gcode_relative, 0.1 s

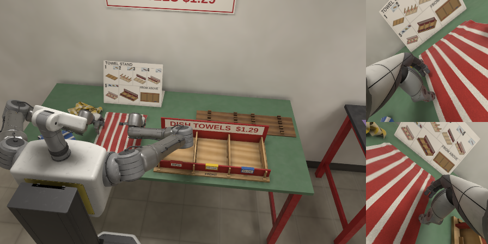R 678 -108 40, 1 0 -100, 100 2 1, 58, tips 13 14 134, 26 88 136, 7 88 135, -11 43 71. L 672 146 39, 1 0 -100, -100 -2 -1, 56, tips 13 -15 134, 26 -86 136, 7 -87 136, -11 -43 71. Base. Camera -565 -500 1363, 71 6 -70, 10 -99 1

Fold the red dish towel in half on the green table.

T1 G91 G1 X0.4 Y-0.6 Z-3.8 A0.0 B0.0 C0.0 S55.8
T1 M100 (index) 0.0 1.4 0.0
T2 G91 G1 X-0.6 Y0.1 Z-3.6 A0.0 B0.0 C0.0 S50.5
T2 M100 (thumb) -0.1 5.5 1.1
T2 M100 (index) 1.0 -2.2 1.0
T2 M100 (middle) 0.0 -2.0 0.9
T2 M100 (ring) 0.0 -1.0 1.0
